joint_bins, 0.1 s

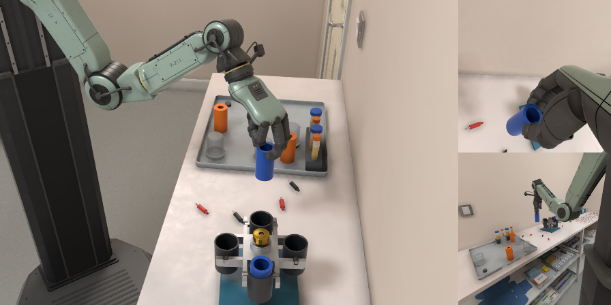R joints -39 22 104 -19 -93 25, 579 345 230, 0 0 -100, 99 13 0, 33, tips 19 31 148, 32 82 150, 8 83 149, -13 52 67. Torso joints 816. Base. Camera 1317 -233 883, -68 44 -58, 54 84 0

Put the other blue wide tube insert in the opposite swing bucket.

137 131 125 133 130 121 39 128 128 128 128 128 128 128 128 128 128 128 128 128 128 128 128
